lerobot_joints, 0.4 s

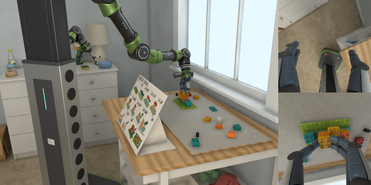R joints 29 26 59 -32 -98 -68, 514 -513 97, 9 6 -99, 78 61 10, 25, tips 0 -21 144, 12 21 146, -12 21 146. L joints 8 -2 122 37 -104 103, 475 220 256, 19 10 -98, 19 -98 -6, 126, tips 0 75 145, 12 -74 147, -12 -74 147. Torso joints 732. Base. Camera -1102 -1009 634, 85 44 -30, 45 -89 -4
{"right_j1.pos": 29.1, "right_j2.pos": 25.9, "right_j3.pos": 59.3, "right_j4.pos": -31.7, "right_j5.pos": -98.1, "right_j6.pos": -67.9, "right_grip.pos": 20, "right_thumb_x.pos": 0.0, "right_thumb_y.pos": -20.9, "right_thumb_z.pos": 143.9, "right_index_x.pos": 11.5, "right_index_y.pos": 21.1, "right_index_z.pos": 145.7, "right_middle_x.pos": -11.5, "right_middle_y.pos": 21.3, "right_middle_z.pos": 145.8, "left_j1.pos": 8.1, "left_j2.pos": -1.7, "left_j3.pos": 122.2, "left_j4.pos": 37.3, "left_j5.pos": -103.9, "left_j6.pos": 102.9, "left_grip.pos": 100, "left_thumb_x.pos": 0.0, "left_thumb_y.pos": 75.1, "left_thumb_z.pos": 145.4, "left_index_x.pos": 11.5, "left_index_y.pos": -74.1, "left_index_z.pos": 146.5, "left_middle_x.pos": -11.5, "left_middle_y.pos": -74.1, "left_middle_z.pos": 146.5, "t1.pos": 732.0, "forward.pos": 0.0, "left.pos": 0.0, "turn_left.pos": 0.0}

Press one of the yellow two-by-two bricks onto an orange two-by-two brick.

{"right_j1.pos": 29.0, "right_j2.pos": 26.1, "right_j3.pos": 57.0, "right_j4.pos": -31.5, "right_j5.pos": -96.4, "right_j6.pos": -66.8, "right_grip.pos": 8, "right_thumb_x.pos": 0.0, "right_thumb_y.pos": 9.1, "right_thumb_z.pos": 129.0, "right_index_x.pos": 11.5, "right_index_y.pos": -4.8, "right_index_z.pos": 134.8, "right_middle_x.pos": -11.5, "right_middle_y.pos": -4.7, "right_middle_z.pos": 134.9, "left_j1.pos": 8.0, "left_j2.pos": -1.5, "left_j3.pos": 122.0, "left_j4.pos": 37.3, "left_j5.pos": -103.9, "left_j6.pos": 103.0, "left_grip.pos": 100, "left_thumb_x.pos": 0.0, "left_thumb_y.pos": 75.2, "left_thumb_z.pos": 145.4, "left_index_x.pos": 11.5, "left_index_y.pos": -74.1, "left_index_z.pos": 146.5, "left_middle_x.pos": -11.5, "left_middle_y.pos": -74.1, "left_middle_z.pos": 146.5, "t1.pos": 731.7, "forward.pos": 0.0, "left.pos": 0.0, "turn_left.pos": 0.0}
